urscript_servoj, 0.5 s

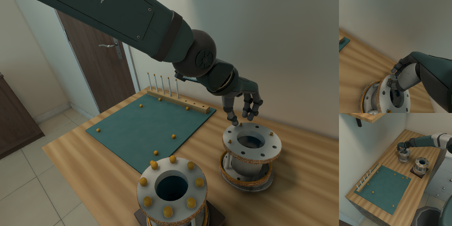R joints 15 43 84 9 -6, 737 -172 143, 9 -9 -99, 98 -18 11, 23, tips 15 28 124, 21 66 125, 4 66 126. Torso joints 619. Base. Camera 403 -362 425, 44 70 -57, 79 -61 -13
servoj([0.2641, 0.7529, 1.4721, 0.1590, -0.1081])
rq_move(193)
set_thumb([0.015, 0.028, 0.124])
set_index([0.021, 0.066, 0.125])
set_middle([0.004, 0.066, 0.126])
set_torso([0.619])
set_base([0.000, 0.000, 0.0000])

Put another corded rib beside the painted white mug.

servoj([0.1398, 0.7016, 1.4615, 0.2176, -0.0827])
rq_move(173)
set_thumb([0.015, 0.024, 0.124])
set_index([0.021, 0.070, 0.125])
set_middle([0.004, 0.070, 0.126])
set_base([0.000, 0.000, -0.0001])
